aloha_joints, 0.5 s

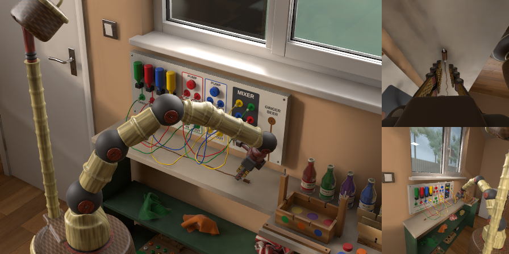R joints 18 30 19 73 34 70 33, 689 -60 33, 3 54 -84, -91 -34 -25, 19. Torso joints 17. Base. Camera -512 -1530 1346, 47 73 -50, 84 -54 0
[0.313, 0.517, 0.339, 1.281, 0.588, 1.224, 0.569, 0.15, 0.017, 0.000, 0.000, 0.000]

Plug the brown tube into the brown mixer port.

[0.310, 0.520, 0.347, 1.285, 0.602, 1.212, 0.556, 0.07, 0.017, 0.000, 0.000, 0.000]
